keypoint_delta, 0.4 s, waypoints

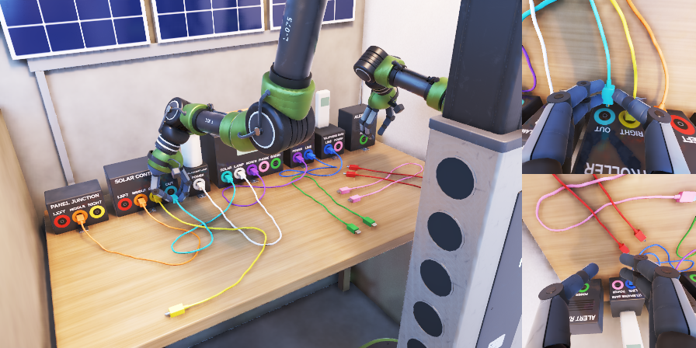R 331 453 1161, -8 99 15, -88 0 -47, 29, tips 0 -24 145, 12 23 146, -12 23 147. L -262 538 958, 3 99 11, -89 8 -44, 10, tips 0 12 143, 12 -15 146, -12 -14 146. Base. Camera 584, -2 45 89, 100 4 0

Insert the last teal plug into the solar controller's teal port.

R500500500495500499503500503t500500500i500500500m500500500 L498500507509500505492501496t500466478i500535479m500535479 B500500500
